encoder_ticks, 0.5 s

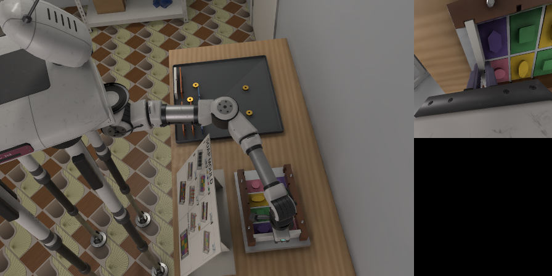R joints 15 90 103 76 87 77 107, 615 -477 56, 1 0 -100, 29 96 0, 11. Torso joints 683. Base. Camera 297 -845 1336, 16 55 -82, 93 -37 -7
2214,3070,3218,2913,3042,2927,3262,11,683,0,0,2048

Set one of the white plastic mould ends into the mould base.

2213,3071,3218,2914,3042,2927,3262,26,683,0,0,2048
